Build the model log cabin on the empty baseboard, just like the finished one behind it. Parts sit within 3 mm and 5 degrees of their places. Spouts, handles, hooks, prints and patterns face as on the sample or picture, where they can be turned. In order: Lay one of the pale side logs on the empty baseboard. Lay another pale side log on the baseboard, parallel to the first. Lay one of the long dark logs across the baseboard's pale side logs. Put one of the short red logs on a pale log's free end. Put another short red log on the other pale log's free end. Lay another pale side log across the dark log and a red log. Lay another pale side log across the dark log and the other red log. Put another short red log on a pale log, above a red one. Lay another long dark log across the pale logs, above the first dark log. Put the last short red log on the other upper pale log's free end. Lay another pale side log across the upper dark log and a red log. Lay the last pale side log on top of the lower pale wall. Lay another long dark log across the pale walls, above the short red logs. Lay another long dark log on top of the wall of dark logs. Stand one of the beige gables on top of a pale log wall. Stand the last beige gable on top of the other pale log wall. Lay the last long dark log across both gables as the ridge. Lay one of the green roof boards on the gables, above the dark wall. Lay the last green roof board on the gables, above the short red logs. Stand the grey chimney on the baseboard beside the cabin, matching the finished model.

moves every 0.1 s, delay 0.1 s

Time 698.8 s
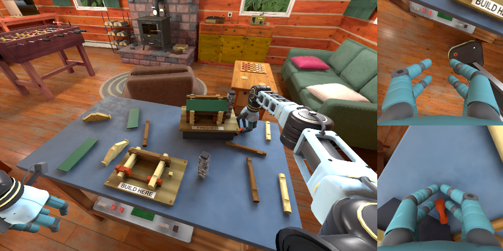C542 R574642400496600507551508415000t519492631i519507631m481517631r481482631e574571321 L411611282500600500600500502031t518524631i519477631m481476631r481524631e375559214 E477542

Rt500502498i500496497m500495498r500506498
Rt500505497i500491495m500490497r500511497
Rt500504497i500492496m500491497r500509497
Rt500501499i500497499m500496499r500504499
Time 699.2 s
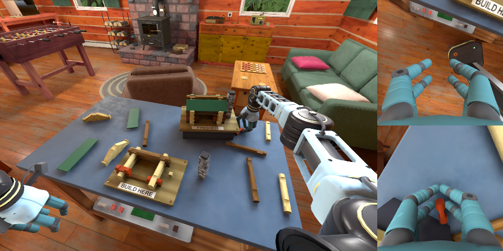C542 R574642400496600507551508415000t519493630i519506630m481516630r481484631e574571321 L411611282500600500600500502031t518524631i519477631m481476631r481524631e375559214 E477542

hold
Rt500501500
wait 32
R500497499
R501496498
R504495496
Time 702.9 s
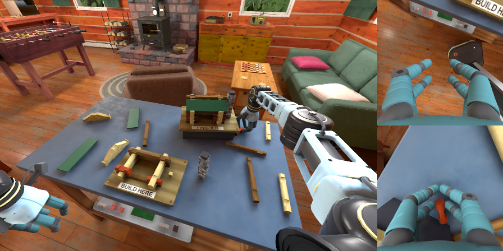C542 R574642400496600507551508415000t519492631i519506630m481516631r481483631e574571321 L411611282500600500600500502031t518524631i519477631m481476631r481524631e375559214 E477542

R509495494
R515496491
R519497490
R521499489
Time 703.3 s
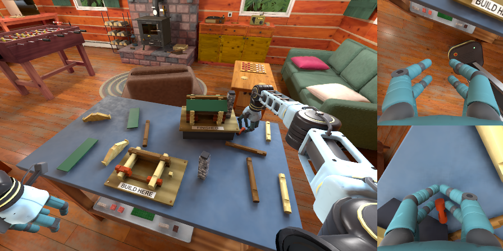C542 R578640399496600507551508415000t519492631i519506630m481516631r481483631e580570319 L411611282500600500600500502031t518524631i519477631m481476631r481524631e375559214 E477542

R520500489
R516501491
R511502493
R506503496
